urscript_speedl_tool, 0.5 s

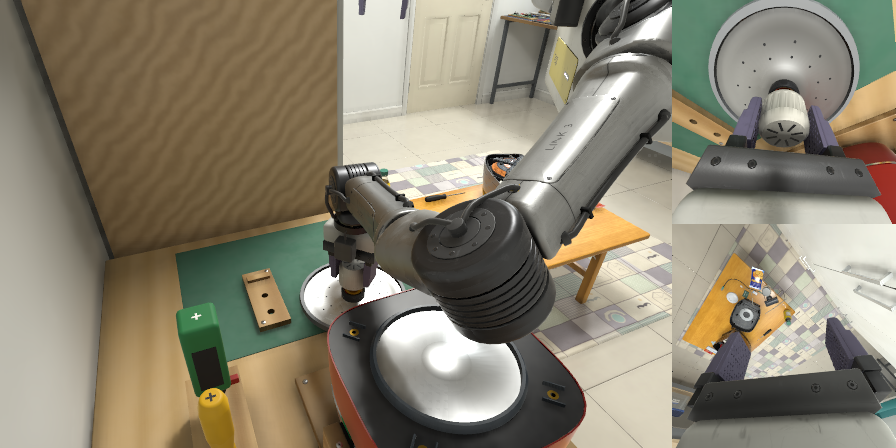R 117 147 1208, -8 100 -5, -97 -7 22, 94. L 29 497 602, 0 100 0, 90 0 -43, 52. Base. Camera 558, 0 55 84, 100 1 0

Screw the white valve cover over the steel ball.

speedl(in_tool([0.000, 0.000, 0.000, 0.00, 0.00, 0.00]), a=5) # right
rq_move(0) # right
speedl(in_tool([0.001, 0.000, 0.038, 0.00, 0.00, 0.00]), a=5) # left
rq_move(141) # left
set_base([0.000, 0.000, 0.000])
